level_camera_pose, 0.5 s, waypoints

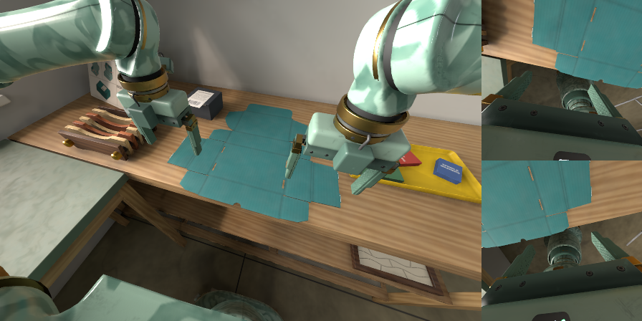R 153 253 166, 0 100 0, 96 0 -29, 110. L -154 256 264, 0 100 -1, 96 0 -29, 110. Base. Head 14 50. Camera 408, 0 77 64, 100 0 0
R538563291500600500596500471110 L462564316500600499596500471110 B500500500 E500500

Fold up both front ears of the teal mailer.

R546585289500600499595500470023 L454585318500600499596500471019
